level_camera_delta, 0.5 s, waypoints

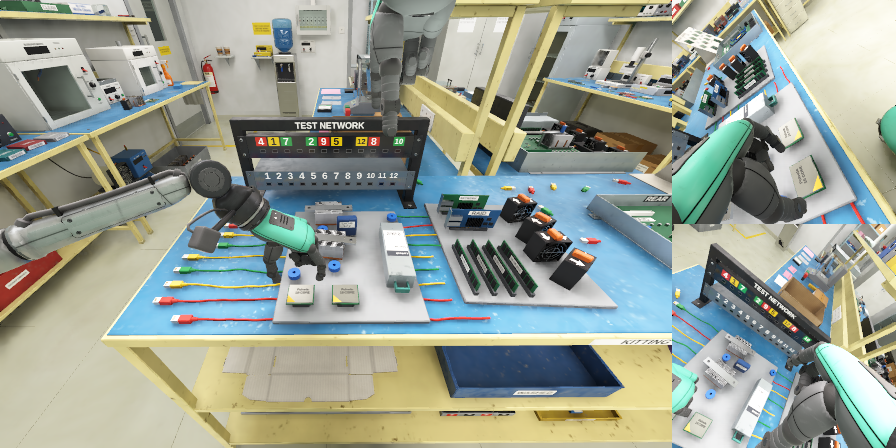R 58 82 335, 0 100 0, 0 0 100, 72, tips 15 -12 123, 16 105 124, 6 44 74, -10 40 66, -22 39 60. L -70 359 305, 0 100 0, -100 0 -7, 41, tips 15 -8 125, 16 -86 126, 6 -44 75, -10 -40 67, -22 -39 60. Base. Camera 432, 0 62 79, 100 0 0

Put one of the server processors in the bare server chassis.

R499500499500500500499t500500500i500500500m500500500r500499500l501500500 L503509499501505500501t500500500i500500500m500500500r500500499l500500500 B500500500
